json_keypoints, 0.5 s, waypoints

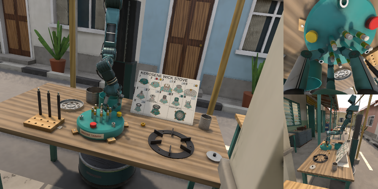R 426 180 107, 5 -15 -99, 44 -88 15, 21, tips 0 -18 153, 16 9 153, -17 10 153. Base. Camera 1308 621 595, -89 -26 -36, -32 94 12
{"arm": {"points": [419.6, 197.3, 225.4, 416.9, 198.0, 103.7, 435.0, 161.7, 110.0], "thumb": [0.0, -18.4, 152.6], "index": [16.4, 9.5, 152.5], "middle": [-16.5, 9.5, 153.0]}, "base": [0.0, 0.0, 0.000]}

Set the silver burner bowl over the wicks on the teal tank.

{"arm": {"points": [418.0, 188.5, 274.1, 408.2, 205.0, 149.9, 440.1, 138.6, 160.9], "thumb": [0.0, -37.5, 152.6], "index": [32.2, 19.0, 152.4], "middle": [-32.5, 18.7, 153.0]}}
